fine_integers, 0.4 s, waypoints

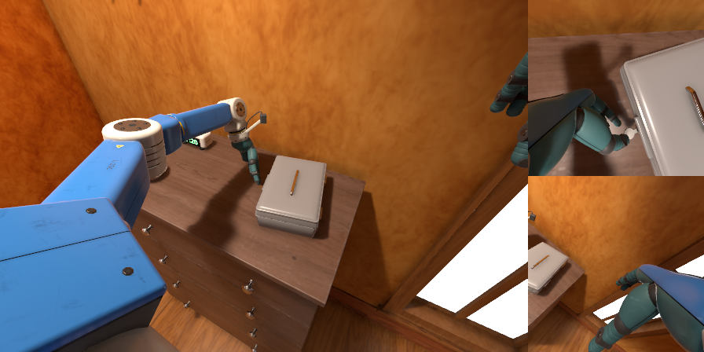R 454 -72 432, 0 0 -100, 100 0 0, 96, tips 15 -12 123, 21 106 124, 4 106 125. L 603 343 46, -56 -62 -56, -56 -21 80, 9, tips 15 -29 124, 15 -64 125, 6 -44 75. Camera 127 44 561, 65 37 -66, 50 -87 0
45450,-7194,43189,-22211,-22215,46,9600,1502,-1201,12308,2122,10563,12425,404,10632,12533,60285,34327,4617,19010,-10512,-2608,923,1496,-2940,12407,1522,-6351,12528,644,-4376,7453

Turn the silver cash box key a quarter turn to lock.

45462,-7211,43183,-22215,-22217,24,9600,1500,-1198,12309,2123,10560,12426,403,10630,12534,59766,33570,4094,19031,-10463,-2583,945,1503,-2905,12424,1499,-6402,12535,638,-4357,7390
